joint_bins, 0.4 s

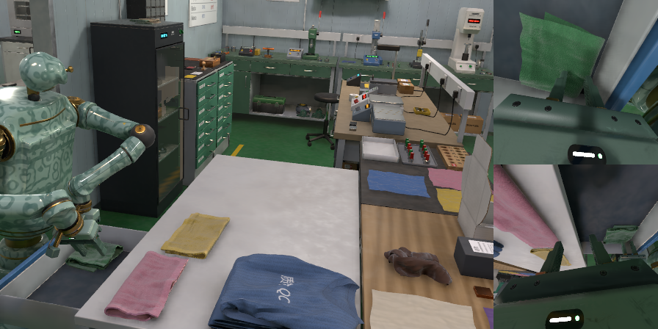R joints 79 78 -74 107 130 -75 -51, 477 -330 895, 15 50 -85, -98 -1 -18, 50. L joints 95 -3 -126 119 -138 76 21, 258 -7 725, 2 0 -100, -100 -1 -2, 32. Torso joints 250. Base. Camera 1112 -1409 1599, -18 92 -34, 98 21 5

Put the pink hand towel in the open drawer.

130 123 129 122 130 124 130 115 141 136 137 134 142 129 117 79 128 128 128 128
